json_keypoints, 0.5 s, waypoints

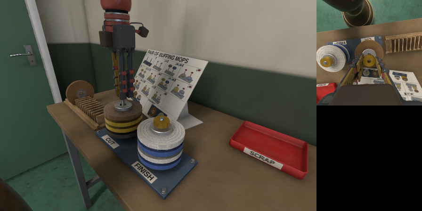R 484 -114 182, 1 0 -100, 55 83 1, 38. Base. Camera 87 -328 344, 87 21 -44, 25 -97 4
{"arm": {"points": [483.7, -114.5, 301.7, 468.4, -138.2, 181.6, 500.2, -90.0, 181.9]}, "base": [0.0, 0.0, 0.000]}

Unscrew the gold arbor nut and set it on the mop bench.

{"arm": {"points": [520.6, -115.4, 304.4, 496.6, -115.4, 184.4, 544.7, -113.8, 184.5]}}
